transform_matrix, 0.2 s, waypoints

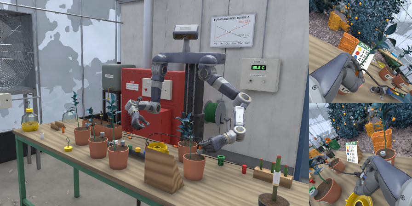R 496 27 194, -21 81 -54, 97 25 0, 22, tips 16 21 106, 16 73 108, 6 43 74, -10 40 66, -21 39 60. L 506 399 175, 32 -89 -33, -94 -34 0, 0, tips 18 -39 105, 19 -53 107, 7 -45 63, -10 -43 56, -22 -42 51. Base. Camera 1665 1015 624, -77 -61 -18, -63 78 3
right matrix: -0.133 0.968 -0.214 0.496 0.524 0.252 0.813 0.027 0.841 -0.004 -0.541 0.194; gripper: 0.022; thumb: 0.016 0.021 0.106; index: 0.016 0.073 0.108; middle: 0.006 0.043 0.074; ring: -0.010 0.040 0.066; little: -0.021 0.039 0.060
left matrix: 0.106 -0.941 0.320 0.506 -0.310 -0.337 -0.889 0.399 0.945 -0.005 -0.328 0.175; gripper: 0.000; thumb: 0.018 -0.039 0.105; index: 0.019 -0.053 0.107; middle: 0.007 -0.045 0.063; ring: -0.010 -0.043 0.056; little: -0.022 -0.042 0.051
base: 0.000 0.000 0.000

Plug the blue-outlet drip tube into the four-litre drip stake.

right matrix: -0.134 0.968 -0.214 0.494 0.525 0.252 0.813 0.027 0.841 -0.003 -0.542 0.194; gripper: 0.021; thumb: 0.016 0.021 0.107; ring: -0.010 0.041 0.065; little: -0.021 0.039 0.059
left matrix: 0.113 -0.941 0.318 0.502 -0.307 -0.338 -0.890 0.399 0.945 0.003 -0.327 0.169; thumb: 0.021 -0.062 0.088; index: 0.025 -0.028 0.089; little: -0.021 -0.042 0.051
base: 0.000 0.000 0.001
